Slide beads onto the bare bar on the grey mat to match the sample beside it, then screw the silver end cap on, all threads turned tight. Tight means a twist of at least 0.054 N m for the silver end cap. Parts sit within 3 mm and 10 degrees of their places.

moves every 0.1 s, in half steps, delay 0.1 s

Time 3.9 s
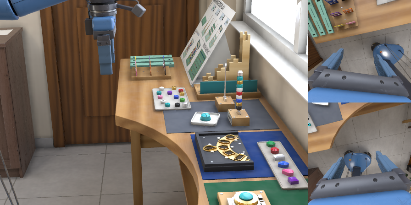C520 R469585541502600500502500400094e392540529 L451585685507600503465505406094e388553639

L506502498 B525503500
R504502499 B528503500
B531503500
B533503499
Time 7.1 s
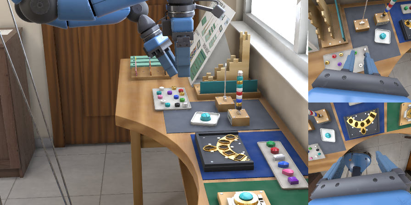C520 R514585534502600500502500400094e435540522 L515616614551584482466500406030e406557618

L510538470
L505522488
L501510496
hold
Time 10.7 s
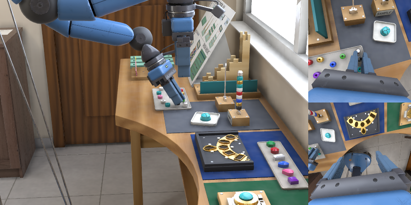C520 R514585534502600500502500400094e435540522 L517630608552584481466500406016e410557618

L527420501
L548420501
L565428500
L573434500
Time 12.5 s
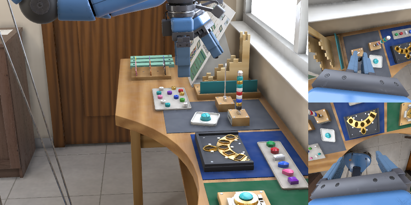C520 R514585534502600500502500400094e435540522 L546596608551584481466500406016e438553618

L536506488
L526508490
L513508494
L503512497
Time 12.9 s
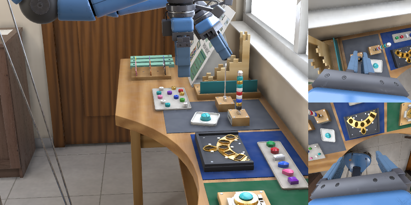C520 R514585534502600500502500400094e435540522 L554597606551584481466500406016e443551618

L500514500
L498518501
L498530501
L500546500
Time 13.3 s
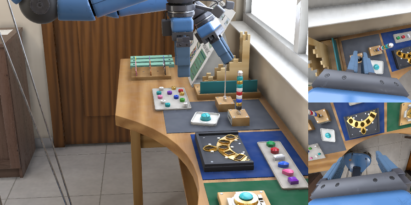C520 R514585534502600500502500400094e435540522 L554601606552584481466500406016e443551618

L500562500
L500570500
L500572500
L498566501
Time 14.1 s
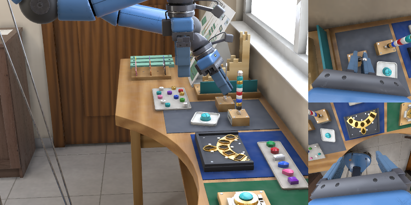C520 R514585534502600500502500400094e435540522 L554626606551584481466500406017e449548618

hold
hold
hold
L479494508
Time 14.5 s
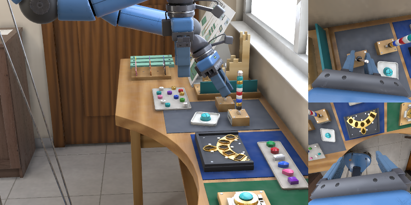C520 R514585534502600500502500400094e435540522 L554626606551584481466500406031e449548618

L454488515500502500500
L430484524500506500500
L418482532500512500500
L409484538500522500500
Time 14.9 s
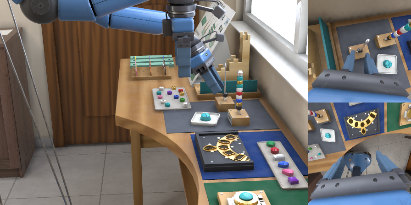C520 R514585534502600500502500400094e435540522 L542624610551584480463500407031e433554619

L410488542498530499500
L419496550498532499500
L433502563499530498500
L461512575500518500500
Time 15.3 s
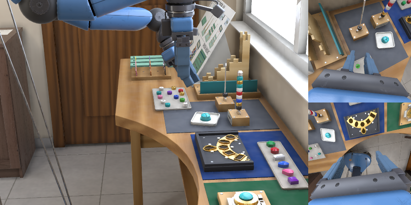C520 R514585534502600501502500400094e435540522 L524621620546583468444500417031e420556621

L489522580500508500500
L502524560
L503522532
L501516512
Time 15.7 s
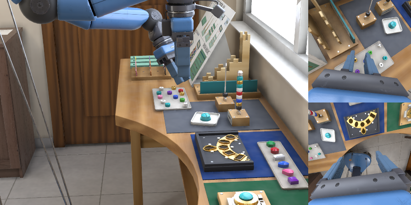C520 R514585534502600500502500400094e435540522 L521626634544583465439500421031e424555624

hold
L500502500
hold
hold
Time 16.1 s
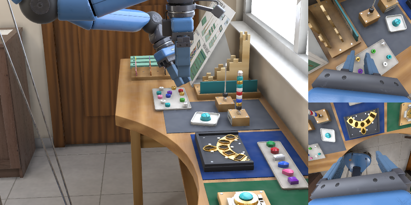C520 R514585534502600500502500400094e435540522 L521627635544583466439500421031e425555625

hold
hold
L498518501
L498534501501500502500
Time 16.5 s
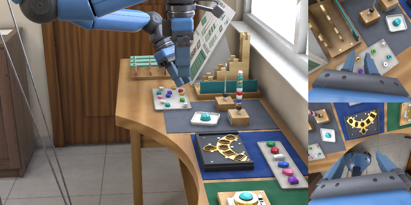C520 R514585534502600500502500400094e435540522 L521629635544583466439500421031e426555625

L500534500
L502526499
L500516500
hold
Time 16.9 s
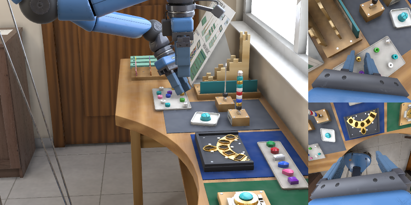C520 R514585534502600500502500400094e435540522 L521635635544583466439500421031e428555626

hold
L498498501500500500470
hold
hold
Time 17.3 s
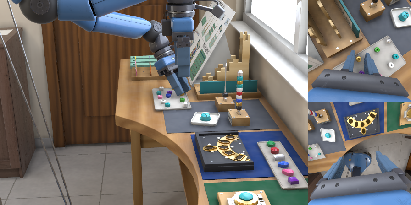C520 R514585534502600500502500400094e435540522 L521635635544583466439500421031e428555626

hold
hold
hold
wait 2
L500476500
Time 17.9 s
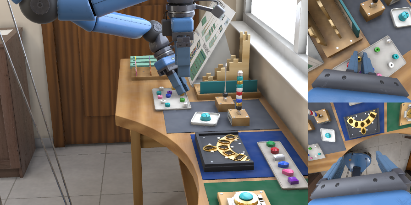C520 R514585534502600500502500400094e435540522 L521635635544583466439500421016e428555626

L501450498
L511430487500496500500
L525418470500490500500
L539422454500486500500
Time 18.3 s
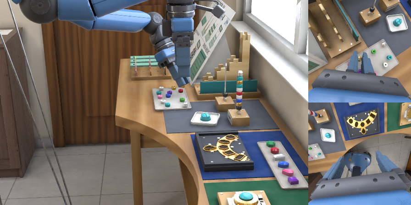C520 R514585534502600500502500400094e435540522 L523623634544583467441500419016e424556623

L551434444500482500500
L556438441499480498500
L555438439498480499500
L553440439498480501500
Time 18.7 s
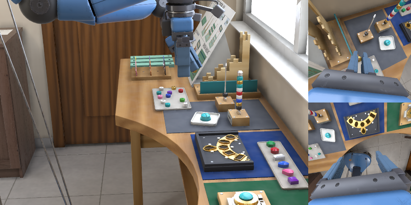C520 R514585534502600500502500400094e435540522 L534608621549583474453500412016e427555621

L551442444500482500500
L538456458500486500500
L523472473500490500500
L513484486
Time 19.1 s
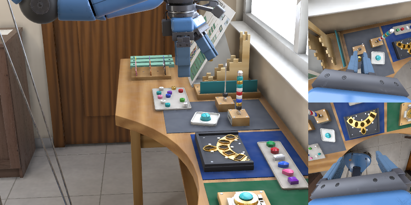C520 R514585534502600500502500400094e435540522 L544598610551583480464500407016e434554619

L505492495
L501498498
hold
hold
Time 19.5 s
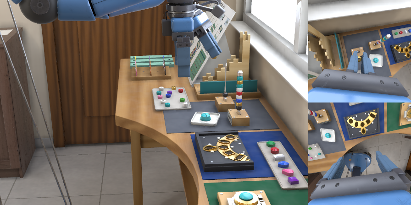C520 R514585534502600500502500400094e435540522 L545596609552583481465500406016e435554619

hold
hold
L519500493
L538502487500498500500
L540504487
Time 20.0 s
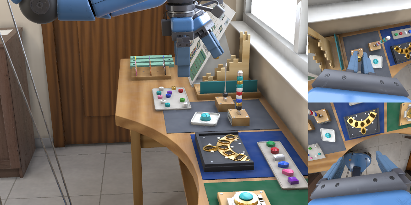C520 R514585534502600500502500400094e435540522 L549596607552583481465500406016e439552618

L532506489
L519508493
L507508496
L500510500
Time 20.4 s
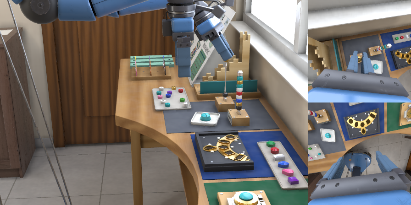C520 R514585534502600500502500400094e435540522 L554599606552583481466500406016e443551618

L500514500
L498526501
L500538500
L500554500
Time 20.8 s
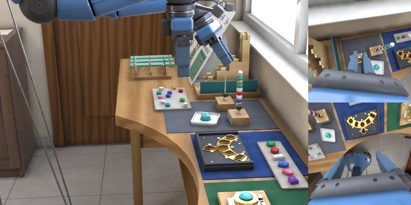C520 R514585534502600500502500400094e435540522 L554604606552583481466500406016e443551618

L500564500
L498568501
L498564501
L498550501
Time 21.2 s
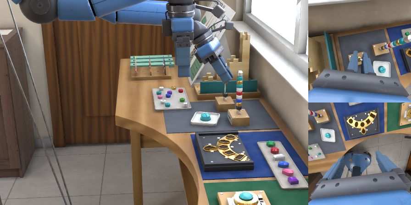C520 R514585534502600500502500400094e435540522 L554619606552583481466500406016e446550618

L498534501500500500515
L500516500
hold
hold
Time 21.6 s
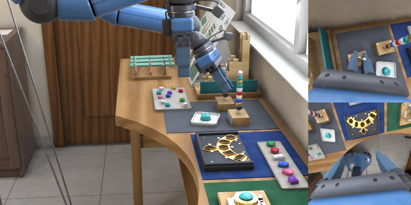C520 R514585534502600500502500400094e435540522 L554624606552583481466500406029e447549618

hold
hold
hold
hold
L477494507
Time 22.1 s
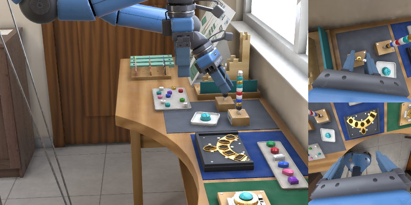C520 R514585534502600500502500400094e435540522 L554624606552583481466500406031e447549618

L451488518
L428488531
L414492543
L409502553
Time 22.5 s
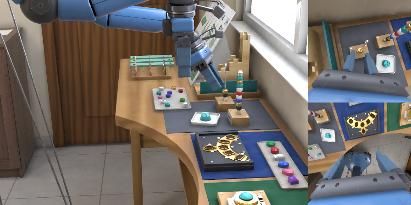C520 R514585534502600500502500400094e435540522 L542622611552583481466500406031e431554619

L413510558
L415514559501500502500
L422518553
L444520539
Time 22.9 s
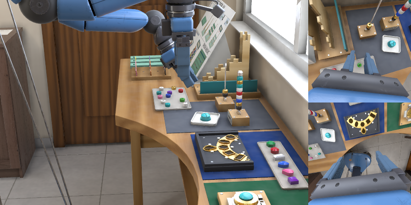C520 R514585534502600500502500400094e435540522 L523624623551584481466500406031e414557619

L467520522
L486514510
L497510503
hold
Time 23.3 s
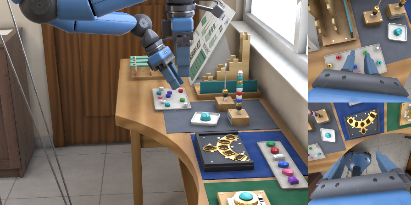C520 R514585534502600500502500400094e435540522 L516627628551584481466500406031e412557619

hold
hold
hold
hold
L484500509501498502496
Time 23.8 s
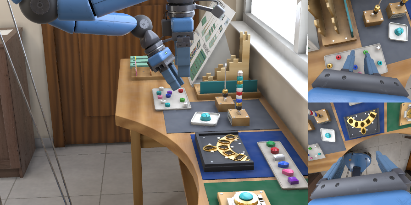C520 R514585534502600500502500400094e435540522 L516628628551584481466500406031e412557619

L470500519501494502494
L472500518500494500500
L480500512500496500500
L487500506
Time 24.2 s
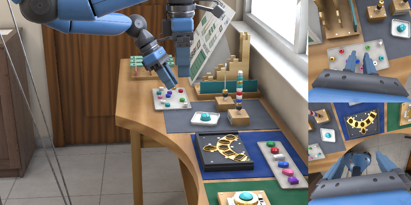C520 R514585534502600500502500400094e435540522 L511628631551584483469500405025e408557617

L495500504
L499500502
hold
hold
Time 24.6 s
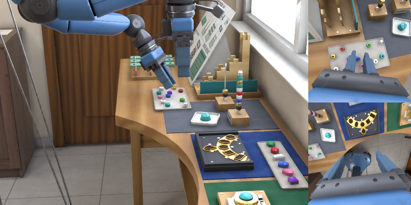C520 R514585534502600500502500400094e435540522 L510628632551584483469500405025e407557617

hold
hold
L498516501500498500500
L498532501
L500534500
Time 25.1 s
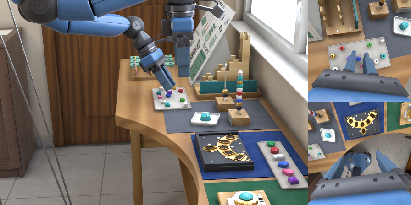C520 R514585534502600500502500400094e435540522 L510631632551584484470500405025e408557617

L501526502
L500514500
hold
hold
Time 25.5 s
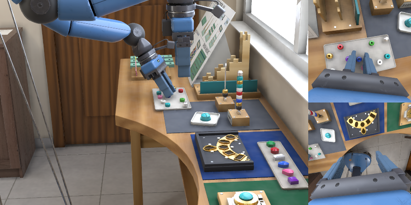C520 R514585534502600500502500400094e435540522 L510635632551584484470500405025e409557618

L498500501500500500476
hold
hold
hold
hold
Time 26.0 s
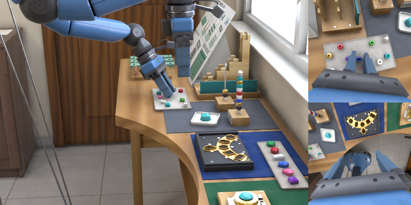C520 R514585534502600500502500400094e435540522 L510635632551584484470500405016e409557618

hold
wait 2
L500474500
L503446497
L521426486
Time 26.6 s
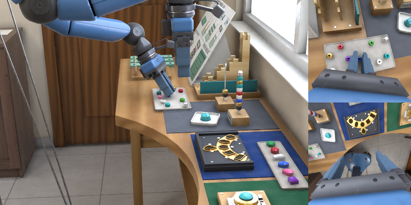C520 R514585534502600500502500400094e435540522 L510631632551584484470500405016e407557617

L540418474500502500500
L560424462
L574434454500504500500
L577440449
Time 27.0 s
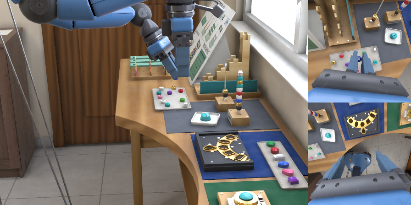C520 R514585534502600500502500400094e435540522 L520615625551584484469500405016e414557619

L577442449500502500500
L576442452500504500500
L572442453
L556454461
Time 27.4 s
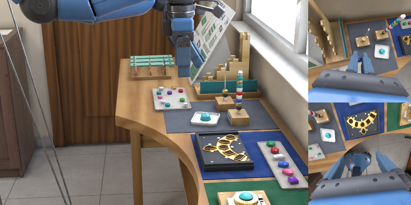C520 R514585534502600500502500400094e435540522 L537602614550585482467500406016e430555619

L539468475
L520484488500502500500
L507492496
L501498498
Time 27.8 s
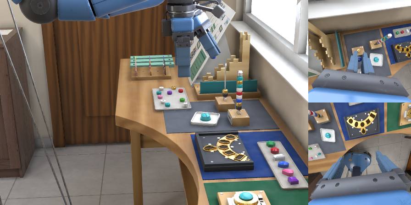C520 R514585534502600500502500400094e435540522 L544596609550585482466500406016e435553619

hold
L500498500
hold
hold
hold
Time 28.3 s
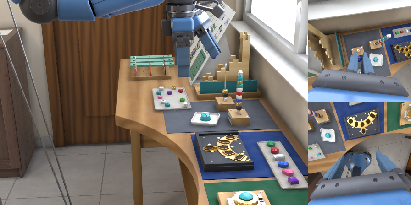C520 R514585534502600500502500400094e435540522 L545596609550585482466500406016e436553619

L521500494
L542502486
L541506484
L532508487499500498500
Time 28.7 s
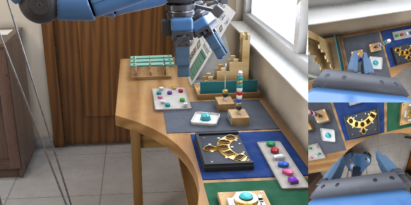C520 R514585534502600500502500400094e435540522 L551597607550585482466500406016e442551618

L517510493
L505512496
L500514500
L498520501
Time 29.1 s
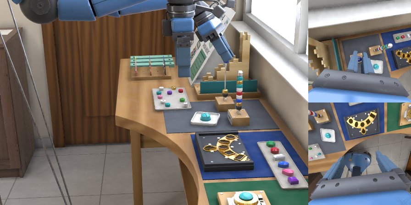C520 R514585534502600500502500400094e435540522 L554600606551584482466500406016e444550618

L498538501
L500556500
L500568500
L500570500
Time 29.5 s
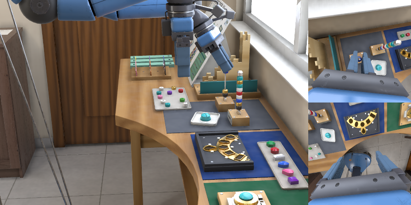C520 R514585534502600500502500400094e435540522 L554611606551584482466500406016e445550618

L498558501
L498540501500500500515
L498520501
hold
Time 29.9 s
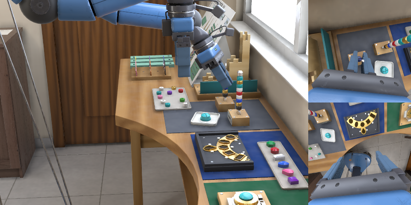C520 R514585534502600500502500400094e435540522 L554621606550584482466500406016e447549618

hold
hold
hold
hold
hold
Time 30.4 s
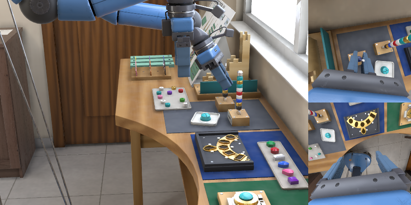C520 R514585534502600500502500400094e435540522 L554621606550584482466500406016e447549618

hold
hold
hold
hold
L479494508
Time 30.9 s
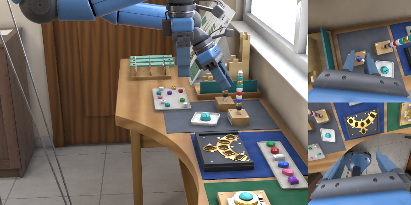C520 R514585534502600500502500400094e435540522 L554621606550584482466500406031e447549618

L456488514
L431488522
L415492524500502500500
L407504522500504500500
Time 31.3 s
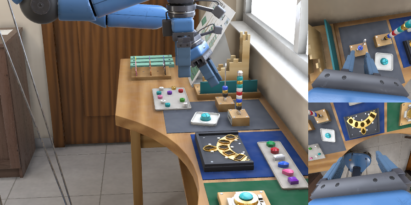C520 R514585534502600500502500400094e435540522 L540619610550584481465500406031e432554619

L403514517500506500500
L404518515498508501500
L406518514500508500500
L409520515500506500500
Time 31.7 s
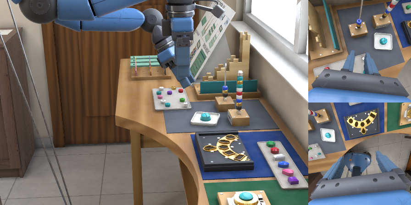C520 R514585534502600500502500400094e435540522 L519622614549584479460500408031e412557618

L415520514500504500500
L442520508500504500500
L470520504
L490516503
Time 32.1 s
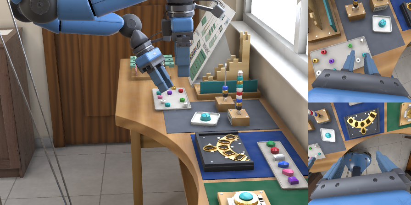C520 R514585534502600500502500400094e435540522 L506626616549584477458500409031e401556617

L500510500
L502504499
hold
hold
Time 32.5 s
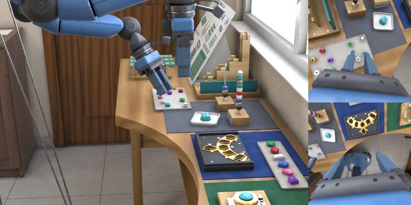C520 R514585534502600500502500400094e435540522 L506628616549584477458500409031e401556617

hold
hold
L500500500
hold
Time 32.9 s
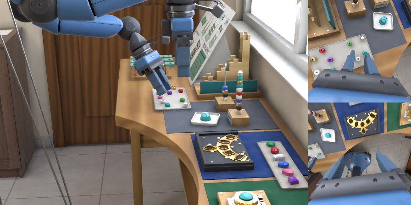C520 R514585534502600500502500400094e435540522 L505628616549584477458500409031e401556617

hold
L500516500
L498534501
L500534500
